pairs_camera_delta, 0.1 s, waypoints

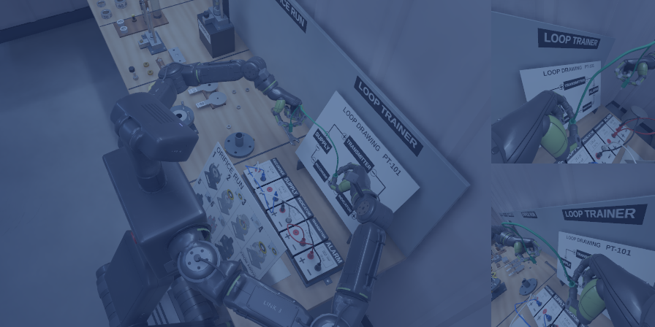R 249 38 1134, -56 -2 83, 64 -64 42, 2, tips 16 34 106, 19 58 108, 6 45 63, -10 43 56, -22 42 51. L 145 -112 1279, 7 99 14, -100 8 -5, 2, tips 17 -34 106, 20 -58 108, 7 -45 62, -10 -43 56, -22 -42 51. Base. Camera 1294, -1 -57 -82

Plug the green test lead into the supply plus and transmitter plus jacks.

R: position x=+1 y=+1 z=+0 rotation rx=-0.1 ry=+0.2 rz=-0.1 grip=-2 thumb thumb_x=+1 thumb_y=+9 thumb_z=-5 index index_x=+0 index_y=-8 index_z=-4 middle middle_x=+0 middle_y=-1 middle_z=+0 ring ring_x=+0 ring_y=+0 ring_z=+0 little little_x=+1 little_y=-1 little_z=+1 | L: position x=+1 y=+1 z=-1 rotation rx=+0.2 ry=-0.2 rz=+0.3 grip=-2 thumb thumb_x=+1 thumb_y=-7 thumb_z=-4 index index_x=+0 index_y=+7 index_z=-4 middle middle_x=+0 middle_y=+0 middle_z=+0 ring ring_x=+0 ring_y=+0 ring_z=+0 little little_x=+1 little_y=+1 little_z=+1 | base forward=+0 left=-1 turn_left=+0.0
